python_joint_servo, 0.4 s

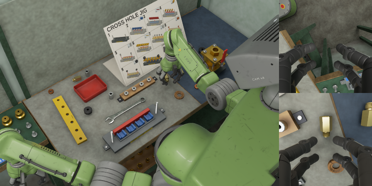R joints 6 10 46 45 135 128 -120, 576 -246 45, 0 0 -100, -36 -93 0, 27, tips 18 -22 146, 18 21 147, -18 21 147, -18 -21 146. L joints 36 7 64 41 122 145 -27, 476 486 134, 0 0 -100, 40 92 0, 35, tips 18 26 147, 18 -25 146, -18 -26 146, -18 25 146. Torso joints 772. Base. Camera -101 474 1210, 48 -38 -79, -62 -79 1
right.servo_j([0.099, 0.178, 0.811, 0.789, 2.350, 2.226, -2.096])
right.gripper.move(0.027)
right.move_thumb(0.018, -0.022, 0.146)
right.move_index(0.018, 0.021, 0.147)
right.move_middle(-0.018, 0.021, 0.147)
right.move_ring(-0.018, -0.021, 0.146)
left.servo_j([0.632, 0.120, 1.113, 0.709, 2.136, 2.529, -0.476])
left.gripper.move(0.035)
left.move_thumb(0.018, 0.026, 0.147)
left.move_index(0.018, -0.025, 0.146)
left.move_middle(-0.018, -0.026, 0.146)
left.move_ring(-0.018, 0.025, 0.146)
torso.move(0.772)
base.move(0.000, 0.000, 0.000)

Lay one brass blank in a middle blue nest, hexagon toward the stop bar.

right.servo_j([0.105, 0.178, 0.802, 0.790, 2.357, 2.214, -2.103])
right.move_ring(-0.018, -0.021, 0.147)
left.move_index(0.018, -0.026, 0.146)
left.move_middle(-0.018, -0.025, 0.146)
